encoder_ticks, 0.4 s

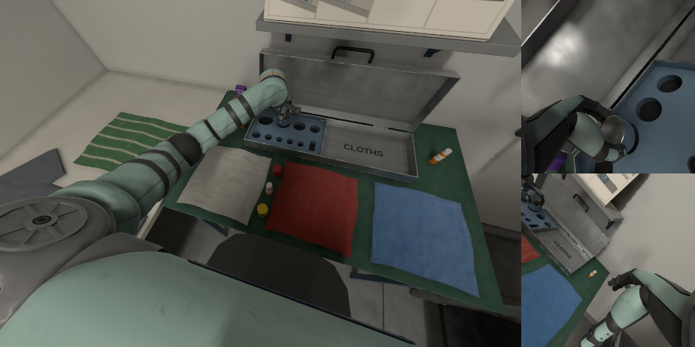R joints -47 78 84 126 127 -96 47, 297 -458 324, 0 0 -100, 100 0 0, 81, tips 13 -10 103, 18 89 104, 3 90 105. L joints 57 24 -35 78 51 -88 63, 631 101 62, 0 0 -100, -100 10 0, 45, tips 12 -12 104, 18 -69 105, 3 -69 105. Torso joints 236. Base. Head 17 54. Camera 129 20 542, 44 17 -88, 29 -96 -4
1508,2935,2999,3485,3494,956,2578,81,13,-10,103,18,89,104,3,90,105,2693,2321,1654,2931,2630,1042,2766,45,12,-12,104,18,-69,105,3,-69,105,236,0,0,2048,2243,2667

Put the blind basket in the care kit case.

1508,2935,2999,3484,3494,956,2577,81,13,-10,103,18,89,104,3,90,105,2693,2319,1649,2931,2620,1042,2769,30,12,-23,103,18,-62,105,3,-63,105,236,0,0,2048,2241,2667
